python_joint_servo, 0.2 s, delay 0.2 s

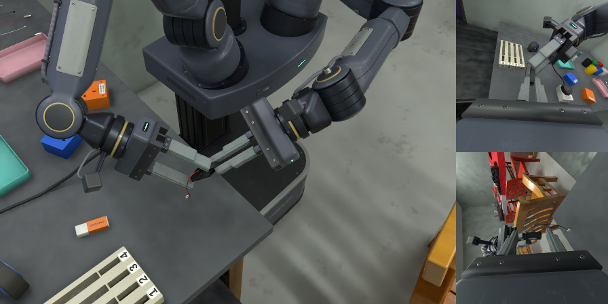R joints 65 10 -6 105 56 79 134, 342 -460 174, 74 50 -45, -35 -29 -89, 58. L joints -24 92 75 52 141 -50 -36, 358 -417 175, -39 -82 -43, -91 27 30, 9. Torso joints 445. Camera 667 -709 764, -43 43 -80, 71 71 0
right.servo_j([1.132, 0.166, -0.101, 1.839, 0.972, 1.371, 2.347])
right.gripper.move(0.058)
left.servo_j([-0.421, 1.598, 1.312, 0.915, 2.468, -0.868, -0.624])
left.gripper.move(0.009)
torso.move(0.445)

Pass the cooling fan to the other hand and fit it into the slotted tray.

right.servo_j([1.132, 0.167, -0.101, 1.837, 0.970, 1.372, 2.353])
right.gripper.move(0.019)
left.gripper.move(0.000)
